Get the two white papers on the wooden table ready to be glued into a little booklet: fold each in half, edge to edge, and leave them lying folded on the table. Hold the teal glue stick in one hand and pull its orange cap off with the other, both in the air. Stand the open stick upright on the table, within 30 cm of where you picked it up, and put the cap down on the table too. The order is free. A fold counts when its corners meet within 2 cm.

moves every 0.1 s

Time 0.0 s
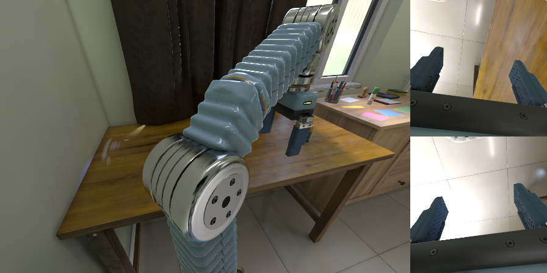C531 R582558259500600500471500596094e554539196 L547558335500600500471500596094e500538283

R499499499 L499498499
L508503509501501497500
L522511525502502492500
L534517539502502488500
L538519545503502486500
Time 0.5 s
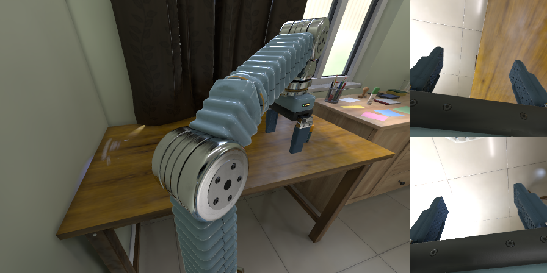C531 R582558259500600500471500596094e554539196 L555562345510600501473501596094e501538289

L539519546503503485500
L539519545503503485500
L539518544503503485500
L539518545504503485500
L539518545504503484500
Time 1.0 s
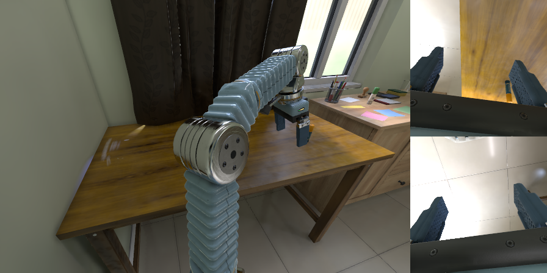C531 R582558259500600500471500596094e554539196 L573572367532595505479502598094e505541304

L539518545504502484500
L539518544504502485500
L539518544504502485500
L539518545503503485500
L538517545503503485500
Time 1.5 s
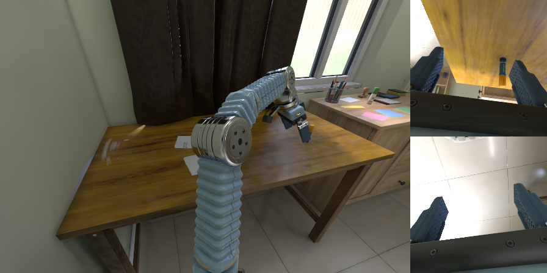C531 R582558259500600500471500596094e554539196 L591581388553584507484502599094e510547320

L539517545504503485500
L539516545504502485500e515528540
L538516544504502485500e516533541
L537516545503502485500
L529512534503502488500
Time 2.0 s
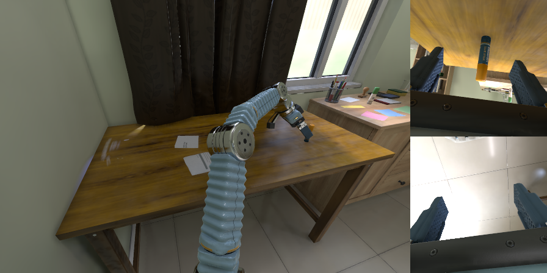C532 R582558258500600500471500596094e554539195 L609590409571570508488501599094e518561339

L517505518
R499498498 L505498505
L500497500
hold
hold
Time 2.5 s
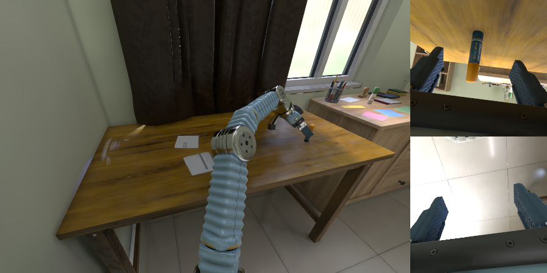C532 R582558258500600500471500596094e553539195 L611591412573567509489500599094e521565343

hold
L499497498
L499496498
L499495498
hold
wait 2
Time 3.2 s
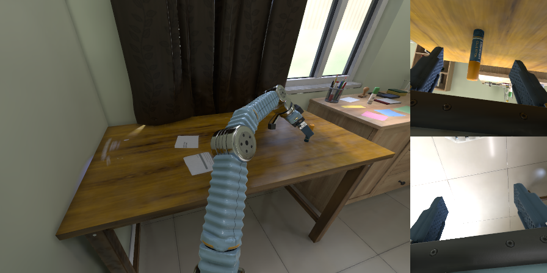C532 R582558258500600500471500596094e554539195 L611591412573567509489500599094e521565343

L507507499500500499460
L515516498500500499460
L521522498500500500460
L520519499
L517515499
